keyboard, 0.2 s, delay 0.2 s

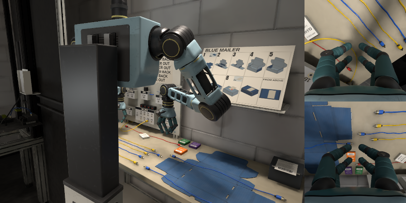R 87 364 961, 0 100 0, -76 0 65, 15, tips 19 -16 131, 19 15 131, -19 16 131, -19 -15 131. L -222 417 1287, 0 99 -10, -100 0 -2, 15, tips 19 15 131, 19 -16 131, -19 -16 131, -19 15 131. Base. Camera 520, 0 21 98, 100 -2 0

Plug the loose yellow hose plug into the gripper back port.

R> d2 s1 x1 L> d2 r1 s1 B 5 27 -1.5
